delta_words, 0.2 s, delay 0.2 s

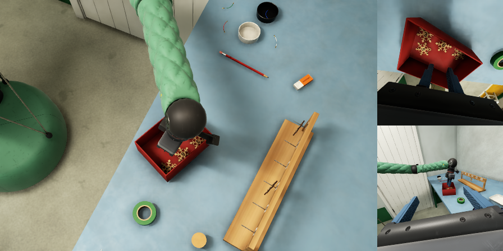R -437 763 51, 70 7 71, 71 -11 -69, 110. L -49 957 348, -19 97 12, -51 1 -86, 33. Camera 1042, 0 93 38, 100 0 0

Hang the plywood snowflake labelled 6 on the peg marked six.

R right 0 tipaway 0 L down 11 tipleft 1
